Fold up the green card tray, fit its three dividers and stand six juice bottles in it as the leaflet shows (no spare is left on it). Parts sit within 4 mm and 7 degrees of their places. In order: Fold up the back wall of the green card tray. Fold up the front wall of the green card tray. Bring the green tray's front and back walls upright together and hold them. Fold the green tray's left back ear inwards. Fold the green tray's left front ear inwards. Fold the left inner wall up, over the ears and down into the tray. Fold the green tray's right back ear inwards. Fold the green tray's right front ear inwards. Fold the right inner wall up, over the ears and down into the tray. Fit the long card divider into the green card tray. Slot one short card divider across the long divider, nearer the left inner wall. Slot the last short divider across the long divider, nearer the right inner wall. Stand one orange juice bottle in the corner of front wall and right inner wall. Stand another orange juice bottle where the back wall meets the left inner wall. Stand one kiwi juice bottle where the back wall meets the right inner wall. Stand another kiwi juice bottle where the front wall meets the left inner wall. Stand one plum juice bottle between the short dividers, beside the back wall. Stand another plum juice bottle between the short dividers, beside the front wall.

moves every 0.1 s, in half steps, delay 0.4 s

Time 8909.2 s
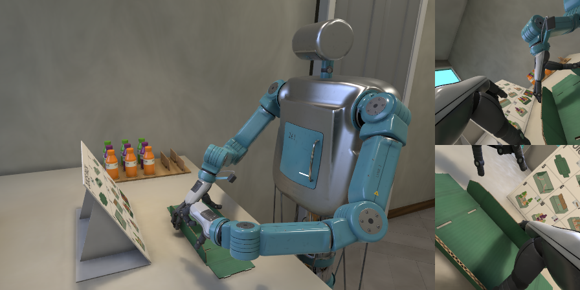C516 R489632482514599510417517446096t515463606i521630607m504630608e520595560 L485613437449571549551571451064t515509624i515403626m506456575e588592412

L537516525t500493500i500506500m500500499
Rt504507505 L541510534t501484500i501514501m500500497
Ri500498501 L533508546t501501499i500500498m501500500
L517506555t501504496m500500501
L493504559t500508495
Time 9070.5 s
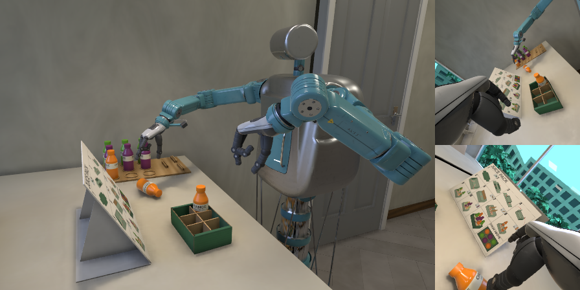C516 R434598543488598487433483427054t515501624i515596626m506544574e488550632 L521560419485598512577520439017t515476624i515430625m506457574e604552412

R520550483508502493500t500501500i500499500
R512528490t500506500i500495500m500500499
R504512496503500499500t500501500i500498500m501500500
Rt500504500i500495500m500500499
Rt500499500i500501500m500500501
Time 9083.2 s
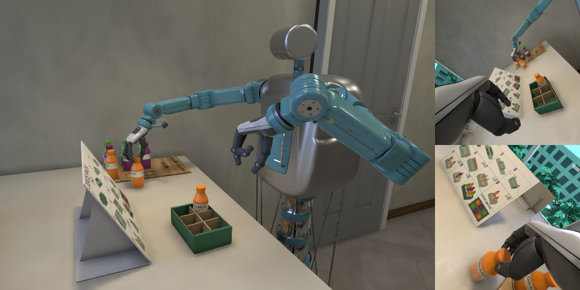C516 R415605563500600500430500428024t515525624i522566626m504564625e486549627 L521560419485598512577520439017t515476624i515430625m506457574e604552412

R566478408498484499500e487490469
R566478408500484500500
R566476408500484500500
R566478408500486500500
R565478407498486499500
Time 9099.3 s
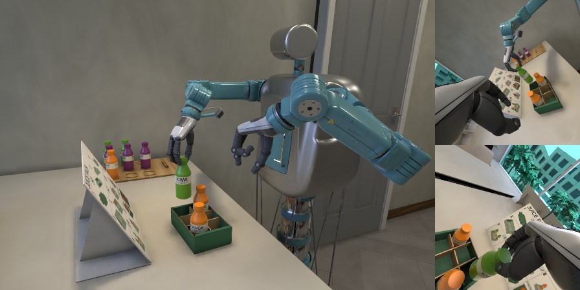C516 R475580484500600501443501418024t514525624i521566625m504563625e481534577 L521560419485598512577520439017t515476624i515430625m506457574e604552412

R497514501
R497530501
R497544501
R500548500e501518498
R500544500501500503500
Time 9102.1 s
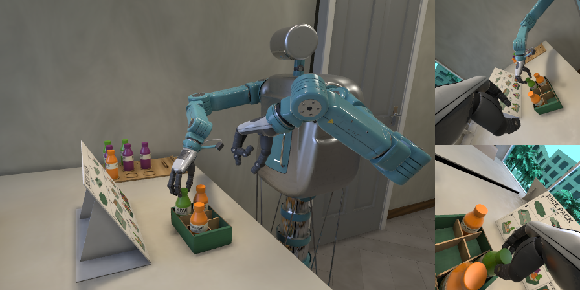C516 R476606483499600500444500417034t514521624i521571626m504569625e483549576 L521560419485598512577520439017t515476624i515430625m506457574e604552412

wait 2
R500496500
R500480500
R496464503
R492464512500504500500e492474512
R482472527499508502500e490478524
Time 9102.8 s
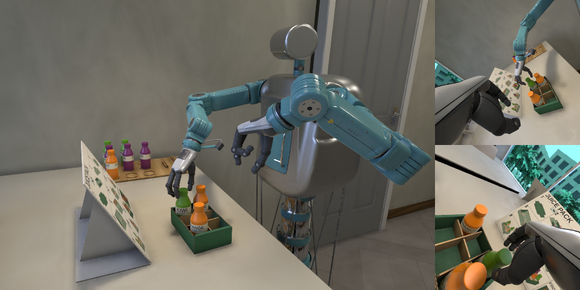C516 R476606483499600500444500417052t515513624i521580626m504580625e483549576 L521560419484598512577520439017t515476624i515430625m506457574e604552412

R470484550499512502500e487488547
R455492571498516504500e486494564
R445498587497520505500e487498579
R442500594497524505500e491498585
R441500596500524504500
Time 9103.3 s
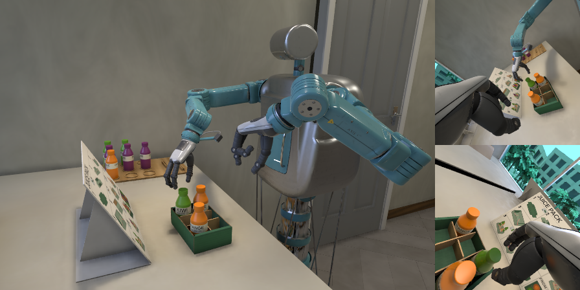C516 R473599487498600500441499419052t515513624i521580626m504580625e481544578 L521560419484598512577520439017t515476624i515430625m506457574e604552412

R441500596499524506500
R441498596497524505500
R441498596497524505500e510498574
R441498596499524506500e512490573
R441500596499522506500
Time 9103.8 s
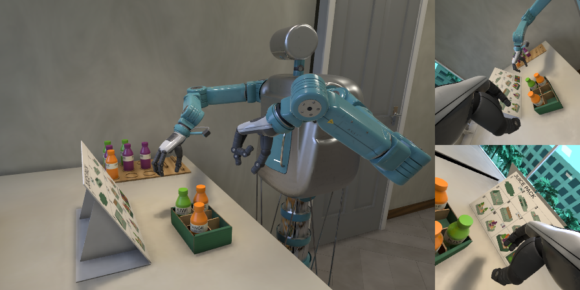C516 R458598510493600499427494432052t515513624i521580626m504580625e479544599 L521560419484598512576520439017t515476624i515430625m506457574e604552412

R441500596499522506500
R439498595499524506500
R439498595499524506500
R441500596497524505500e523494552
R441500596497524505500e523494547
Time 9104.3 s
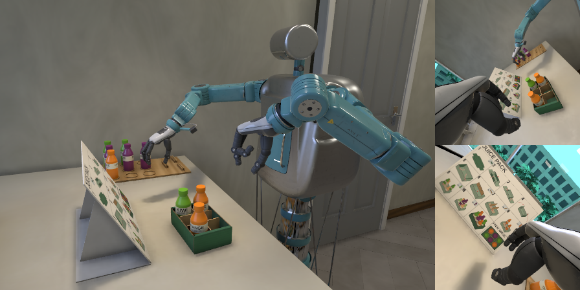C516 R443598535487599498414488450052t515513624i521580626m504580625e482543619 L521560419484598512577520439017t515476624i515430625m506457574e604552412

R439498595499524506500e521494542
R442498594499524506500e519496534
R441496596497524505500
R441498596497522505500
R441500596499524506500
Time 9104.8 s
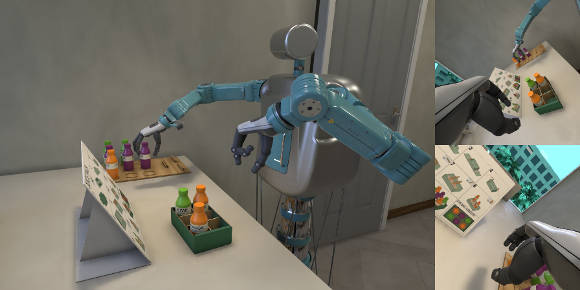C516 R427598561482598500406483470052t515513624i521580626m504580625e488542633 L521560419484598512577520439017t515476624i515430625m506457574e604552412

R439500595498526508500
R440500593498526508500
R441498596499524506500e505496507
R441498596497522505500e503494504
R439498595497522505500e499500497
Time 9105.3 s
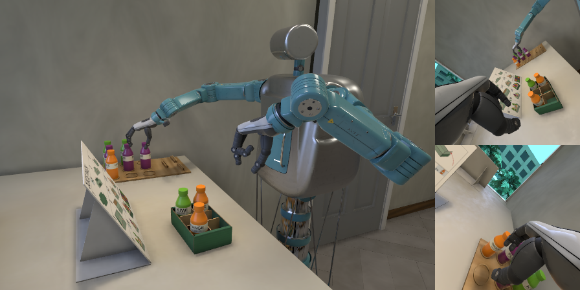C516 R411597586478597503403478491052t515513624i521580626m504580625e493542641 L521560419484598512577520439017t515476624i515430625m506457574e604552412

R442500594499522506500e492504489
R443500592499522506500
R445500587499522506500
R457502568499518506500
R470502547500512504500
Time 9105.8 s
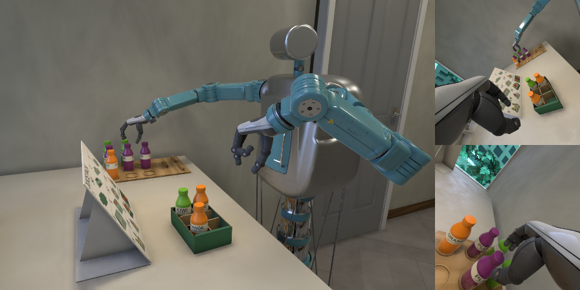C516 R395597611474596505404473512052t515513624i521580626m504580625e493542642 L521560419484598512577520439017t515476624i515430625m506457574e604552412

R484502523501506503500
hold
R500500500
hold
hold
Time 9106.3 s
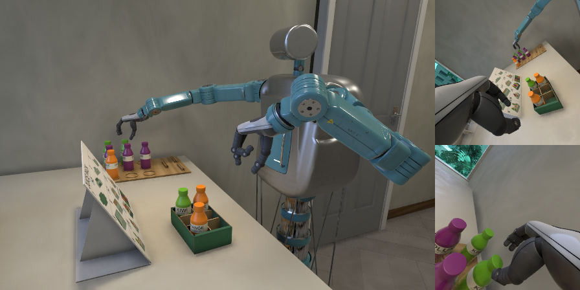C516 R384597629471595509408470526052t515513624i521580626m504580625e490544637 L521560419485598512577520439017t515476624i515430625m506457574e604552412

R498516499t500506500i500495500m500495500
R498532499
R498538499i500495500m500495500
R499534502t500504500i500495500m500495500
R500522500t500504500i500494500m500495500
Rt500504500i500494500m500495500
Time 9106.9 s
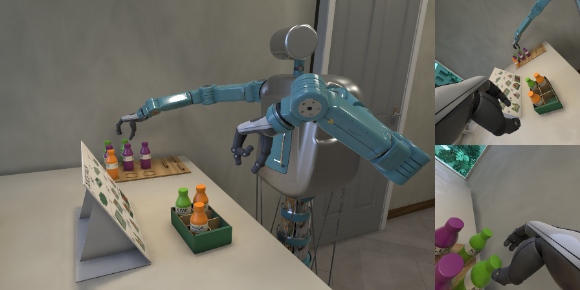C516 R384598629470595509409469527050t515514624i521580626m504579625e490545636 L521560419484598512577520439017t515476624i515430625m506457574e604552412

Rt500504500i500494500m500495500
Rt500504500i500494500m500495500
Rt500504500i500494500m500495500
Rt500499500i500499500m500495500
Rt500499500m500495500
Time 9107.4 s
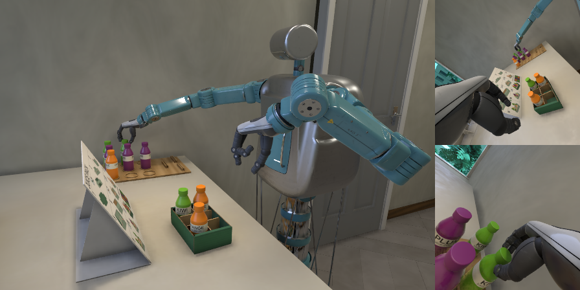C516 R383605629470595509409469527036t515521624i521571626m504572625e489548634 L521560419485598512577520439017t515476624i515430625m506457574e604552412

Rm500494500
Rt500507499i499494499m500499499
Rt501513498i499491498m501499499
hold
Rt501513497i500491498m501497499
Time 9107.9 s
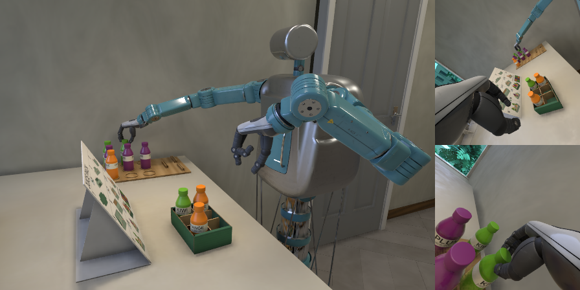C516 R383605629470595509409469527029t515522625i522567626m504564626e489548634 L521560419484598512577520439017t515476624i515430625m506457574e604552412

Rt501514496i500490497m500496498
hold
hold
R501478498t501514497
R504454496
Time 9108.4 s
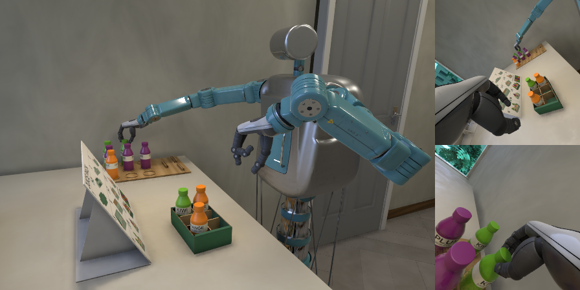C516 R383605629471595509409469527025t515524625i521566626m504564626e489548634 L521560419485598512577520439017t515476624i515430625m506457574e604552412

R511424487500496500500t501515497i499490497e512460529
R515404479498492499500e517454533
R520394474498492499500t502517496i499489497e515456532
R522396471500492500500t502519495i499487496m500496498e515462528
R526408466500490500500m500495498e515468523
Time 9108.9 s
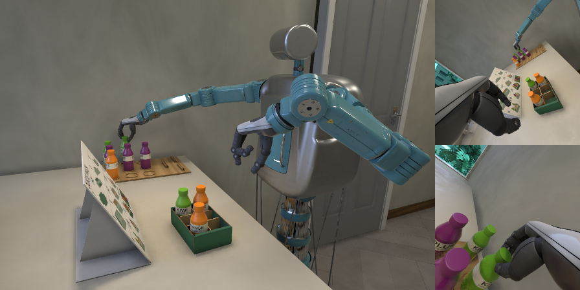C516 R384601629470595509409469527025t515524624i522565626m504563625e490546636 L521560419485598512577520439017t515476624i515430625m506457574e604552412

R530422457500488500500t502519495e513474518
R544448444500482500500e516482521
R554472429500478500500
R560488416499478497500
R565492410498478499500
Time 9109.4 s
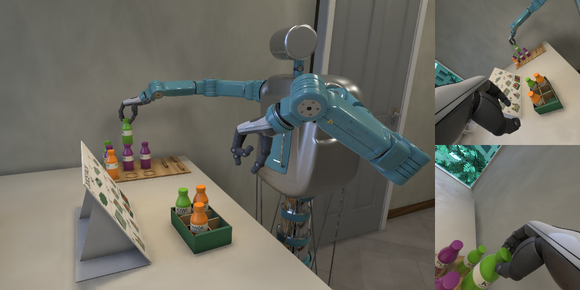C516 R389574621470595506407469519024t515525624i521565626m504563625e494536643 L521560419485598512577520439017t515476624i515430625m506457574e604552412

R568498409500472500500
R568500409500466500500
R566500408499466497500e504496504
R566500408499470497500e500494500
R567500406500472500500e493496492
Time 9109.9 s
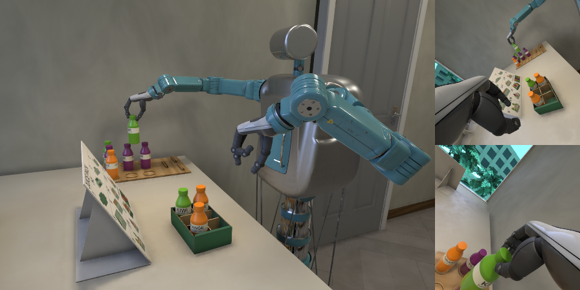C516 R404568601469595500405469501024t515525624i521565626m504563625e498534648 L521560419485598512577520439017t515476624i515430625m506457574e604552412

R568502409500472500500e491500491
R568500409498470499500e488500487
R566500408499470497500e484498483
R566500408501472498500e479498476
R566500408500472500500e474500467
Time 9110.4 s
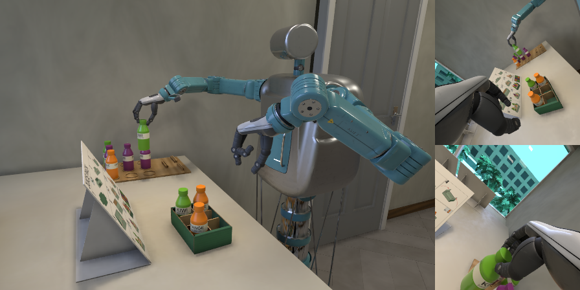C516 R422568576470595492409469474024t515525624i521565626m504563625e498534649 L521560419485598512577520439017t515476624i515430625m506457574e604552412

R565500410498472499500e475498465
R567500411498472499500
R567498411500472500500
R568502409500472500500
R566500408500472500500e470498444
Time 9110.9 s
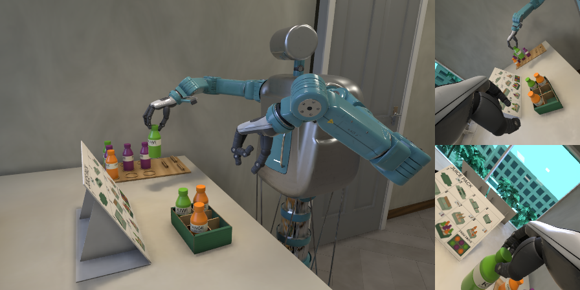C516 R440569552473595485418469451024t515525624i521565626m504563625e493534643 L521560419485598512577520439017t515476624i515430625m506457574e604552412

R565500410500472500500e471494441
R565498410500472500500e473496433
R565500410498472499500t503519495m501496499e476498432
R566500408498470499500
R566500408500470500500
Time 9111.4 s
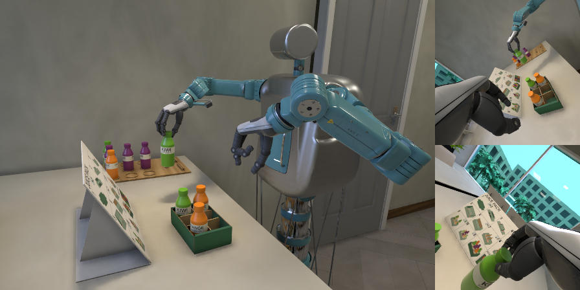C516 R457569528478595479433469432024t515525624i521565626m504563625e486534630 L521560419485598512577520439017t515476624i515430625m506457574e604552412

R565498410500472500500
R567500411500472500500e492498418
R565500410498472499500e497496416
R565502410498470499500e502496416
R565510412498472499500e506504416
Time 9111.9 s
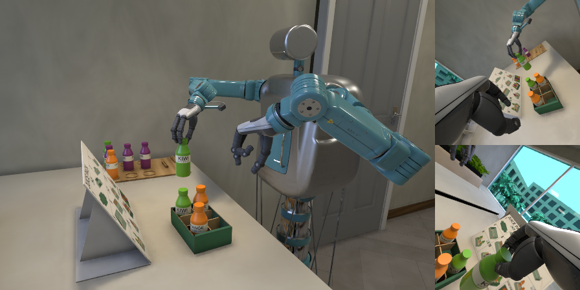C516 R475569503484595474453469417024t515525624i521565626m504563625e479533611 L521560419485598512577520439017t515476624i515430625m506457574e604552412

R564520413500474500500e511512416
R559534418500476500500e515520420
R555542427498478499500e518526428
R542536443497482501500
R529526461497488501500
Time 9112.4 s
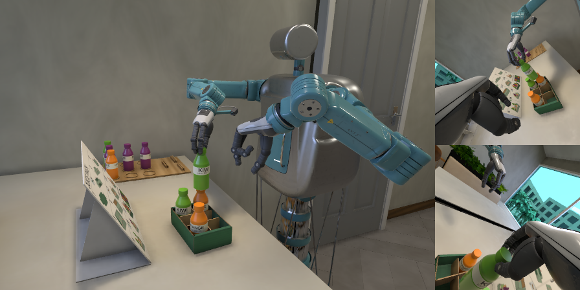C516 R492571480492595471475469408024t515525624i521565626m504563625e479533588 L521560419485598512577520439017t515476624i515430625m506457574e604552412

R514514480500494500500
R503504495500498500500
hold
R499498502
hold
